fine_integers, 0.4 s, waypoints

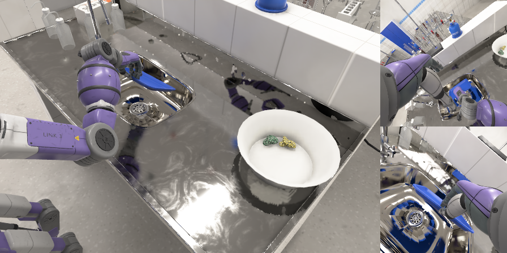R 564 54 937, 16 4 -99, 95 27 16, 0, tips 15 41 123, 19 54 126, 4 52 125, -12 50 120. L 481 -12 1349, 0 0 -100, -100 0 0, 96, tips 15 12 123, 21 -106 124, 4 -106 125, -13 -107 122. Camera 138 -692 1556, 48 49 -73, 72 -70 1
56353,5361,93710,18297,24195,1969,0,1543,4138,12342,1911,5354,12586,377,5175,12461,-1245,4991,12043,48139,-1215,134882,22215,-22210,11,9600,1507,1202,12308,2107,-10566,12423,399,-10621,12530,-1252,-10689,12155

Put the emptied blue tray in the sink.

55925,6481,79763,18781,24818,551,0,1805,6800,11044,1905,3272,11655,518,4315,11965,-1178,4638,11864,48107,-1256,134928,22212,-22213,18,9600,1507,1202,12308,2108,-10566,12423,399,-10621,12530,-1252,-10689,12154
